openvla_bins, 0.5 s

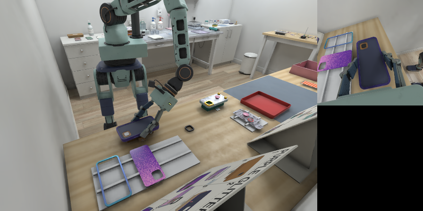R -78 86 678, -64 76 8, -50 -50 71, 83. Camera 498, 1 -82 -57

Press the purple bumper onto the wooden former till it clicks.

128 120 122 128 127 127 192
